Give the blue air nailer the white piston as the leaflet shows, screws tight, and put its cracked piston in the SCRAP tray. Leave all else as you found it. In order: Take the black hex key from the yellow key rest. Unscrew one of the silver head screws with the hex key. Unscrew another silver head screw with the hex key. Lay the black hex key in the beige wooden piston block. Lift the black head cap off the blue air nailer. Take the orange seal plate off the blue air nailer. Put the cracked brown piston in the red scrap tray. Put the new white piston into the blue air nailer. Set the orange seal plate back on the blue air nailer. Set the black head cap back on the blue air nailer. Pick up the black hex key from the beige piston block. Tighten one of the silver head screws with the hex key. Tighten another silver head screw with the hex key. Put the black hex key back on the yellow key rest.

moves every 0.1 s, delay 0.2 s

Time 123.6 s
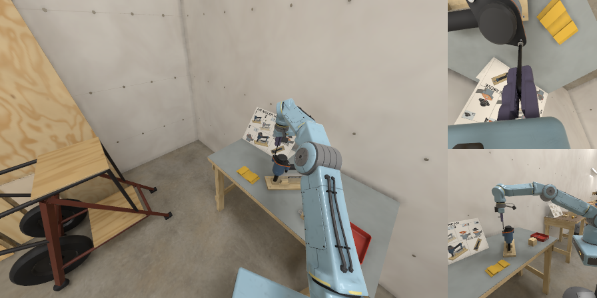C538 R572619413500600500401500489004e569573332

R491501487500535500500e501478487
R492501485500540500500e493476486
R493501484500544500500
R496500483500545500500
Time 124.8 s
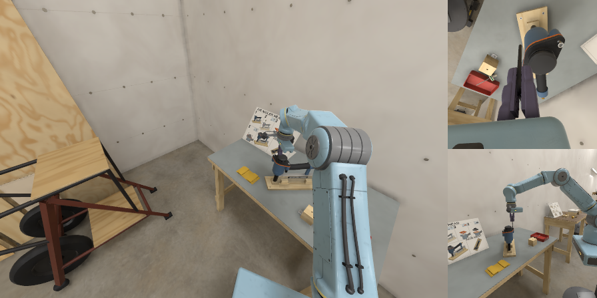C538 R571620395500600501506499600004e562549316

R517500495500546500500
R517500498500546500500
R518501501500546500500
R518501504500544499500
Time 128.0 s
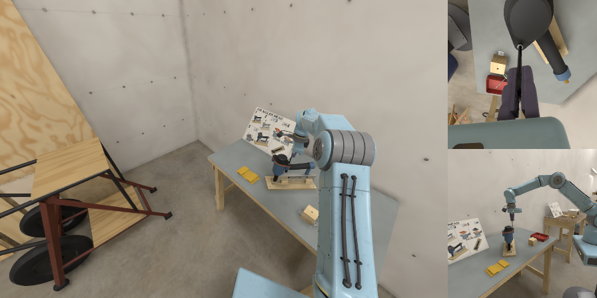C538 R589623396500600501537500593004e569554319

R499501502500455500500
R499501502500446501500
R498501502500445500500
R498501502500445500500
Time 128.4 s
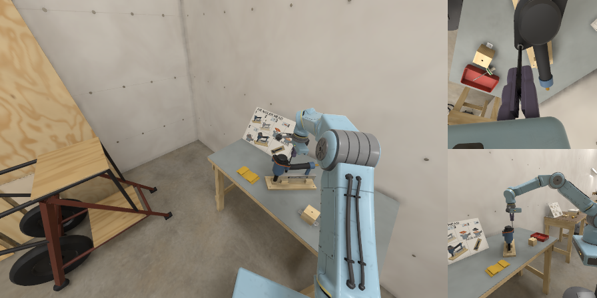C538 R588623396500600500495500600004e571554319

R498501501500446501500
R498501501500446501500e514502498
R497501500500446500500
R497501500500446500500
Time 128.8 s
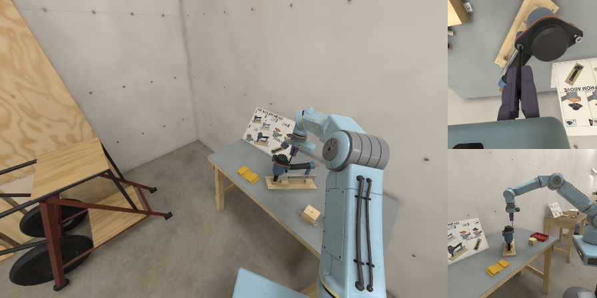C538 R588623397500600500418500557004e577555318

R498501499500445501500
R498501499500446501500
R499501498500446501500
R499501498500446501500
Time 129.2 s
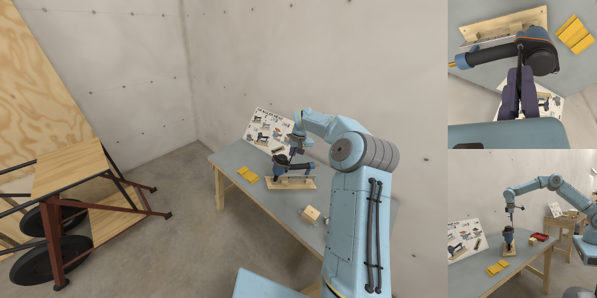C538 R587623397500600500401500489004e580555317

R499501498500446501500
R500501498500447501500
R500501498500446501500e514503496
R501501498500447501500
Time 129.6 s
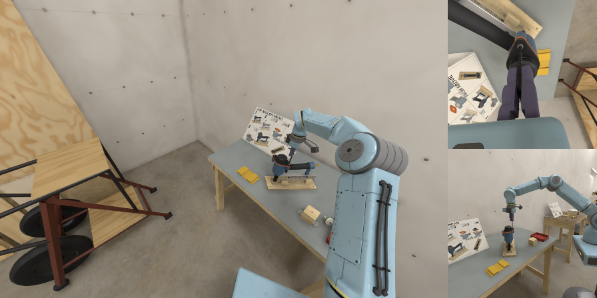C538 R586623396501600500439500420004e584556316

R501501498500448501500
R502501498500449501500
R502501499500450501500
R501499500500468501500
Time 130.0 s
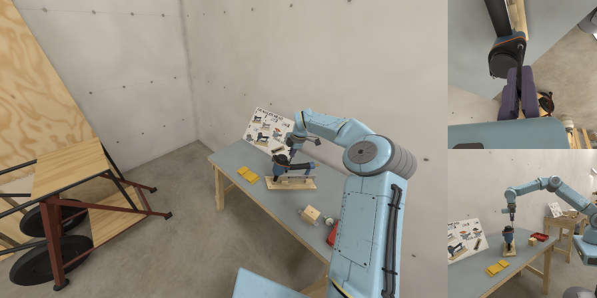C538 R586623395501600500515500401004e589557315

R501496500500491501500
R500495501500517500500
R499496501501539499500
R498499502500550499500
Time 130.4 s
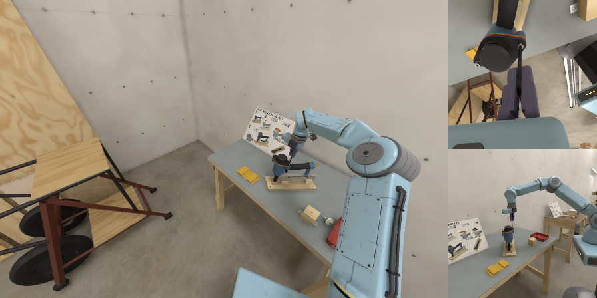C538 R587622394500600500546500411004e591557314

R498500502500551500500e493499502
R499500502500552500500
R500500502500552499500
R500500502500552499500
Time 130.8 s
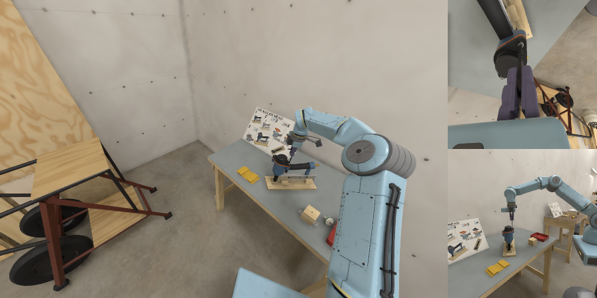C538 R586622395500600500475500403004e588556315

R500500502500553499500
R501499502500553499500
R501499502500552499500
R502500501500553500500e494500502
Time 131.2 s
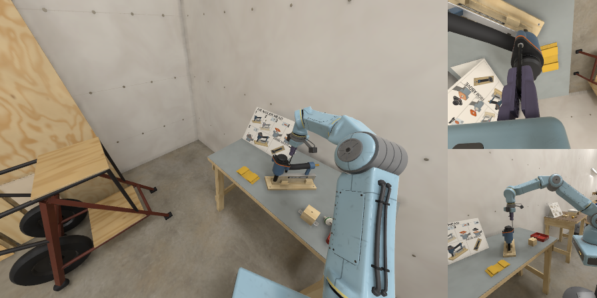C538 R586622396500600500414500449004e583555316

R502501501500553500500
R502500501500552500500
R501500501500554499500
R503500500500555499500
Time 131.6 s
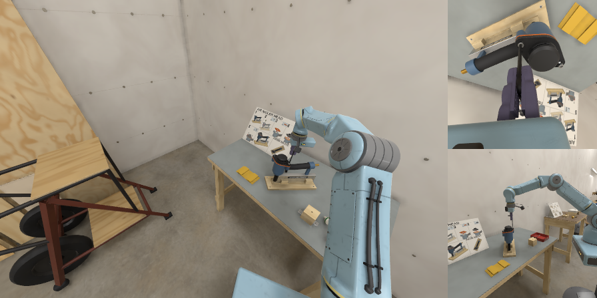C538 R587621397500600500406500535004e579554317

R503500499500555500500
R502500499500555500500
R502500498500555499500
R501500498500555499500
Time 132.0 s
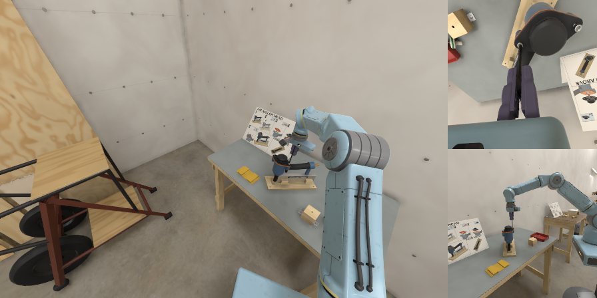C538 R588621397500600500462500593004e574554318

R501499498500555500500e492498501
R501499498500555500500
R501500497500556500500
R498500497500555500500
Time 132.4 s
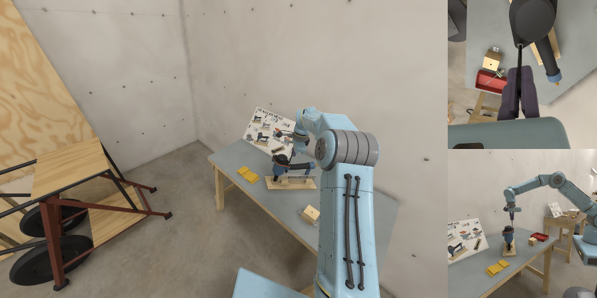C538 R589621396500600500533500594004e570553318

R499500498500556499500
R499500499500555499500
R498500499500551500500
R499500499501536500500
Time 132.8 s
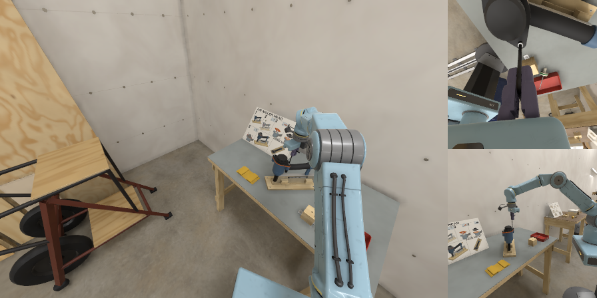C538 R588622395500600500596500529004e563553320

R500501499501518499500
R500502499500507499500
R499502500
R501503500
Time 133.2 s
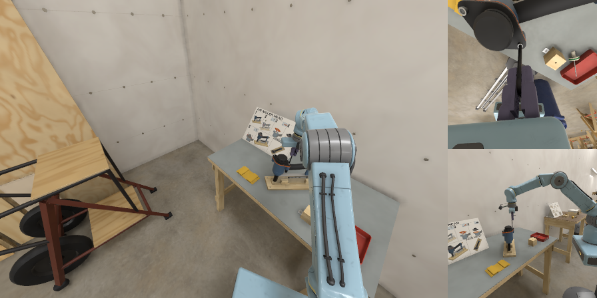C538 R588622395500600500600500494004e560553320

R501504500
hold
R500502501500500500500
hold
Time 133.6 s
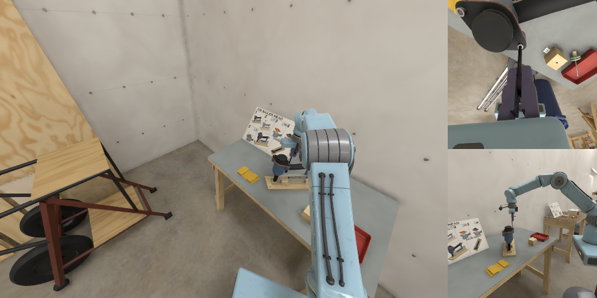C538 R588623395500600500600500494004e560554320

R500501500
R500501500500495500500
R501501501500475500500
R502501502500454501500
R502501502500445501500
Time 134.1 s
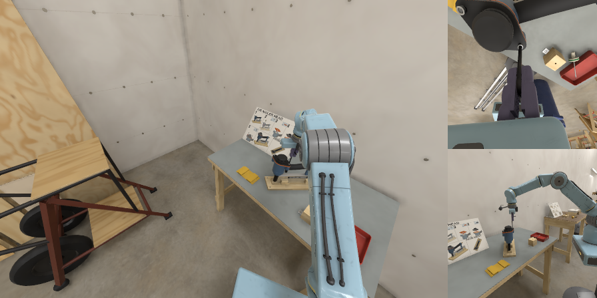C538 R588623395501600500600499502004e560554320

R501501502500443501500e519500497
R501501503500443500500
R500501503500443500500
R500501503500444500500
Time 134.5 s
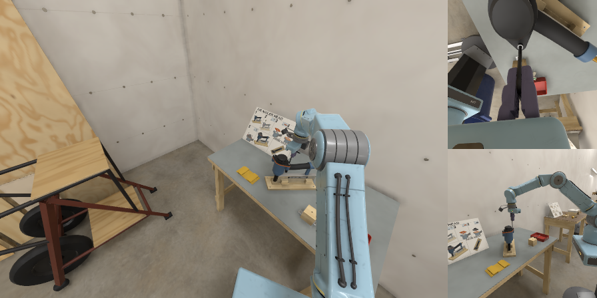C538 R589623395500600500568500573004e566553319

R499501503500445501500
R499501502500446501500
R498501502500446500500
R498501502500446500500
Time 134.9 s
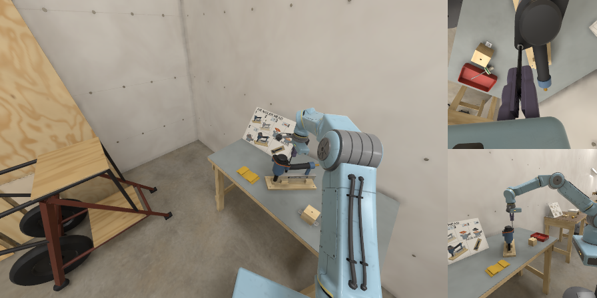C538 R588623396500600500492500600004e572554318

R498501501500446500500
R498501501500446501500
R498501500500446501500
R498501500500446501500
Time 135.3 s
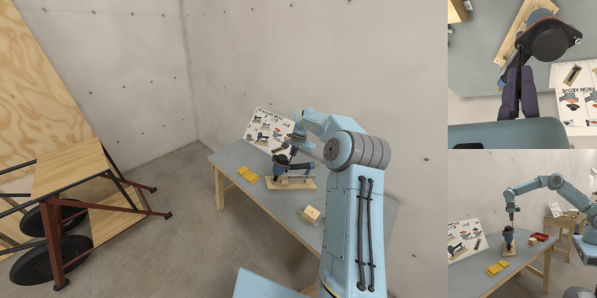C538 R588623397500600500422500563004e576555318

R498501499501447500500
R498501499501447500500e513501496
R498501499500446501500
R499501499500447501500
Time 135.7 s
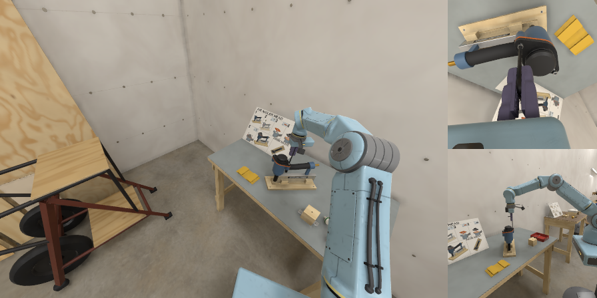C538 R587623397501600500401501487004e581555317

R499501498500447501500
R500501498501446501500
R500501498500447501500
R500501498500448501500
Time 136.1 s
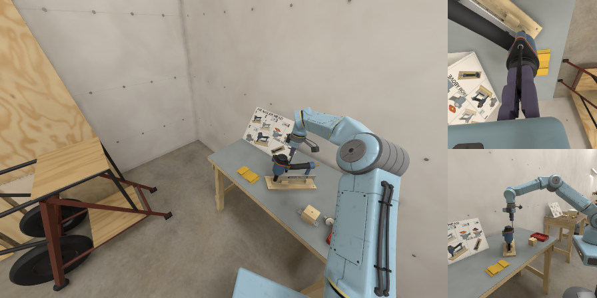C538 R586623396501600500441500420004e585556316

R501501498500449501500
R501501498500449501500
R502501499500450501500
R501499500500468501500
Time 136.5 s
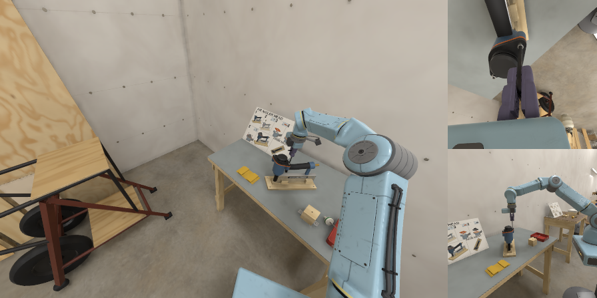C538 R587623395501600500515500401004e589556315

R500496500500491501500
R499495501500518500500e500499500
R499496501500539500500
R499499502500549500500
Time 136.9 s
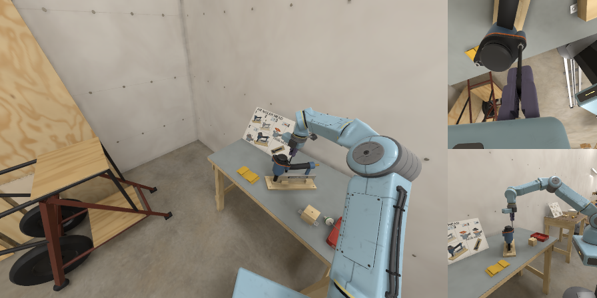C538 R587622394500600500546500411004e591557314

R499500502500552499500
R499500502500553499500
R500500502500552499500
R500500502500553499500
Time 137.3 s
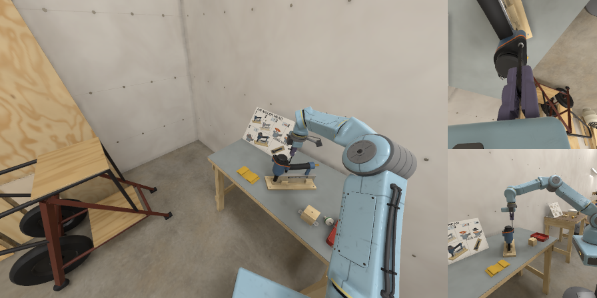C538 R586621395500600500466500406004e587556315

R500500502500553499500
R501500502500553499500
R501500502500552500500e494500502
R501499502500553500500
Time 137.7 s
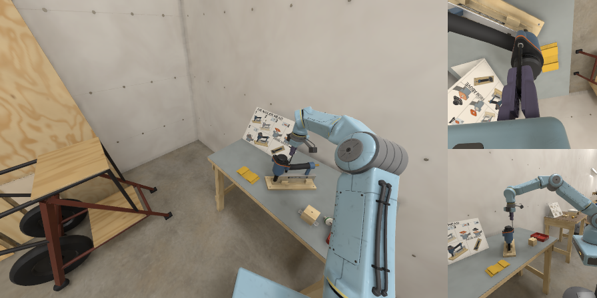C538 R586622396500600500414500449004e584555316

R503500501500553499500
R502500501500553499500
R502500500500554500500
R503500500500554500500
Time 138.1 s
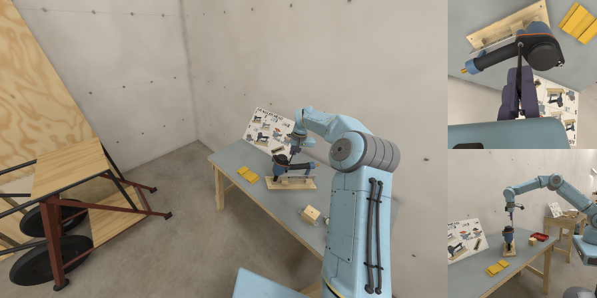C538 R587621397500600500403500526004e580555317

R502500499500555499500
R501500499500554499500
R502500498500556500500
R502500498500555500500e493499500
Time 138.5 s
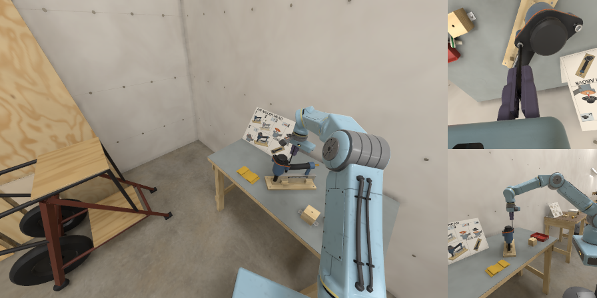C538 R588621397501600500453500588004e575554318

R501499498500555500500
R501500497500556500500
R500500497500556500500
R500500498500555499500
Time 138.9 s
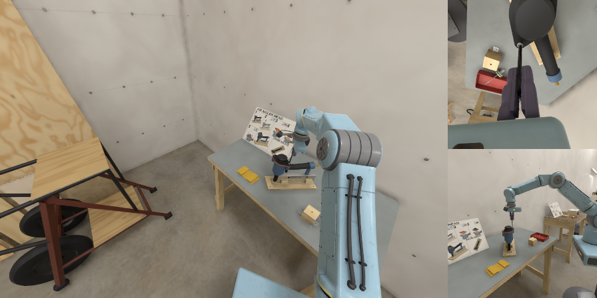C538 R589621396500600500534500594004e571553318

R499500498500555499500
R498500498500555500500
R498500498500550500500
R499500499500535499500
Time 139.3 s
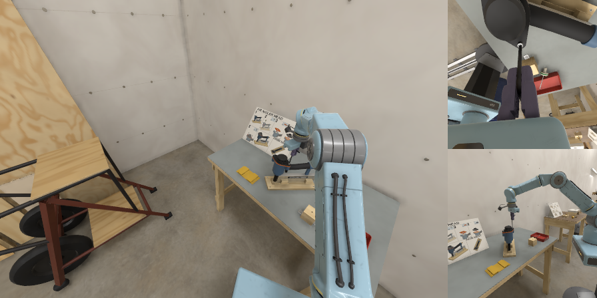C538 R588621395500600500592500538004e565553319

R499501500500518499500
R500502500500507500500
R500503500
R500503500
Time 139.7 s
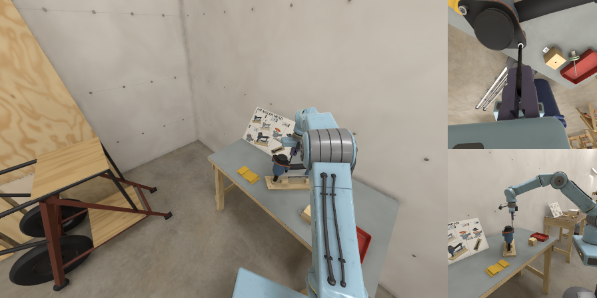C538 R588621395500600500600500495004e560553320

R500503500
R500503500
hold
hold
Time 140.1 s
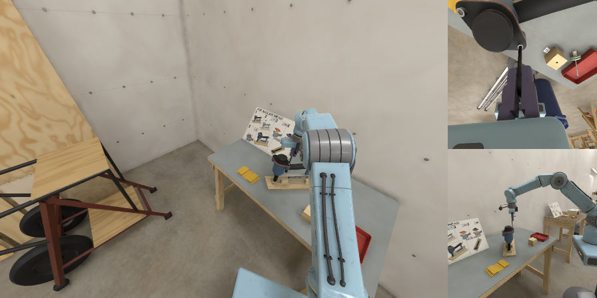C538 R588623395500600500600500494004e560554320

R501501501500477500500
R502501501500453500500
R502501502500444501500e519498496
R502501502500444501500
R501501502500445501500
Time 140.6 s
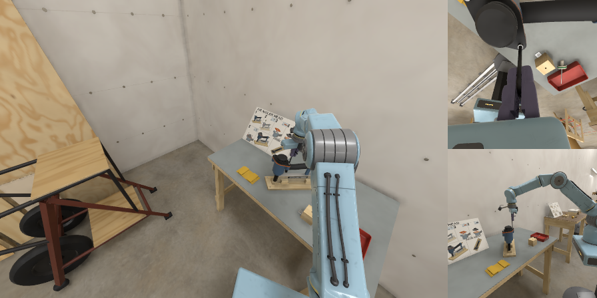C538 R588623395500600500593499538004e565553319

R500501503500445500500
R500501503500446500500
R499501503500447500500
R499501502500447500500
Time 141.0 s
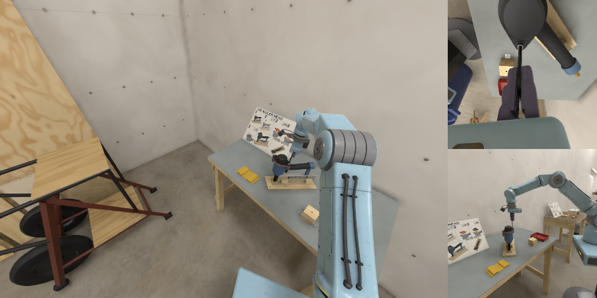C538 R589623396500600500544500590004e570553318

R499501502500447500500
R498501502500446500500
R498501501500446500500
R498501501500447500500
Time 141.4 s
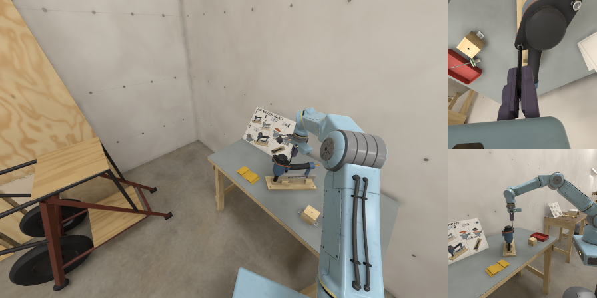C538 R588623396500600500467500594004e575554318

R498501500500447501500
R498501500500446501500
R498501499500447501500e513503497
R498501499500447500500
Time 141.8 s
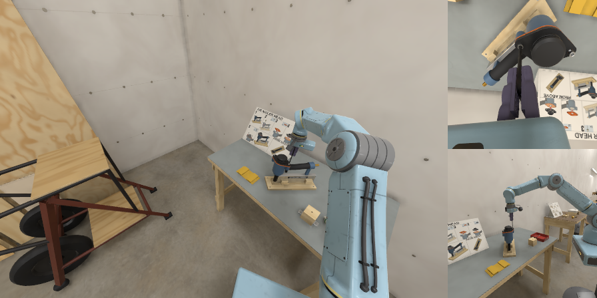C538 R587623397500600500405500531004e580555317

R498501499500446501500
R499501498500446501500
R499501498501446501500
R500501498501447501500
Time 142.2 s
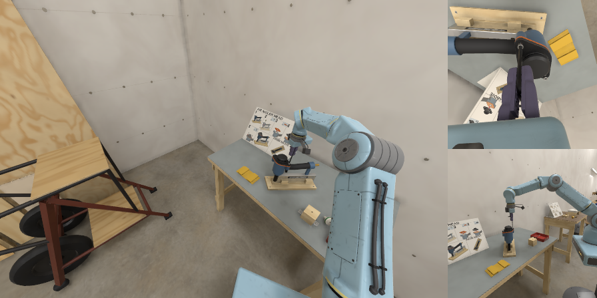C538 R587622396500600499407500462004e583556317

R500501498500447501500
R500501498500448501500
R501501498500448501500
R501501499500448501500e513505498
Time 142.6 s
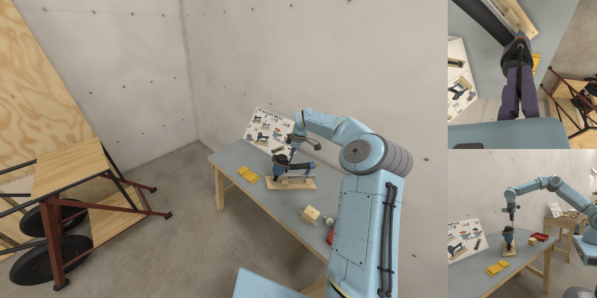C538 R586622395500600500463500407004e587556315

R501501499500450501500
R501499499500464501500
R500496500
R500495501500513500500
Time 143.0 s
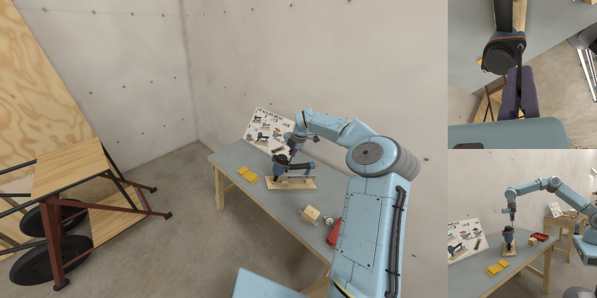C538 R587622395501600500538500408004e591557314

R499496501500536500500
R499499502500548500500
R499500502500551499500
R499500502500552499500
